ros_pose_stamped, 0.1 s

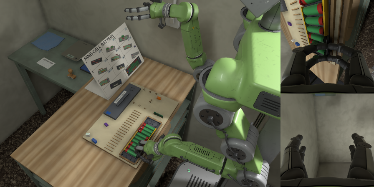R 612 -181 549, 98 0 -18, 0 100 0, 126, tips 18 -74 147, 18 74 147, -18 74 147, -18 -74 147. L 352 216 32, 60 5 -80, -80 4 -60, 0, tips 18 8 130, 18 -7 130, -18 -7 130, -18 8 131. Base. Camera 51 703 1120, 35 -57 -75, -85 -52 0
right_pose: {position: {x: 0.6124, y: -0.1815, z: 0.5493}, orientation: {x: 0.000, y: 0.767, z: -0.002, w: 0.641}}
right_gripper: {position: 0.1261}
right_thumb: {thumb_x: 0.0184, thumb_y: -0.0738, thumb_z: 0.1467}
right_index: {index_x: 0.0184, index_y: 0.0737, index_z: 0.1467}
right_middle: {middle_x: -0.0184, middle_y: 0.0737, middle_z: 0.1467}
right_ring: {ring_x: -0.0184, ring_y: -0.0737, ring_z: 0.1467}
left_pose: {position: {x: 0.3521, y: 0.2160, z: 0.0322}, orientation: {x: -0.662, y: 0.679, z: -0.203, w: 0.244}}
left_gripper: {position: 0.0000}
left_thumb: {thumb_x: 0.0184, thumb_y: 0.0080, thumb_z: 0.1301}
left_index: {index_x: 0.0184, index_y: -0.0068, index_z: 0.1304}
left_middle: {middle_x: -0.0184, middle_y: -0.0073, middle_z: 0.1300}
left_ring: {ring_x: -0.0184, ring_y: 0.0078, ring_z: 0.1306}
base: {forward: 0.0000, left: 0.0000, turn_left: 0.000}

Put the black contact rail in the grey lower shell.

right_pose: {position: {x: 0.6123, y: -0.1814, z: 0.5494}, orientation: {x: 0.000, y: 0.767, z: -0.002, w: 0.641}}
left_pose: {position: {x: 0.3522, y: 0.2162, z: 0.0332}, orientation: {x: -0.662, y: 0.679, z: -0.203, w: 0.244}}
left_thumb: {thumb_x: 0.0184, thumb_y: 0.0050, thumb_z: 0.1279}
left_index: {index_x: 0.0184, index_y: 0.0000, index_z: 0.1268}
left_middle: {middle_x: -0.0184, middle_y: -0.0010, middle_z: 0.1266}
left_ring: {ring_x: -0.0184, ring_y: -0.0012, ring_z: 0.1247}
base: {forward: 0.0001, left: -0.0001, turn_left: 0.000}
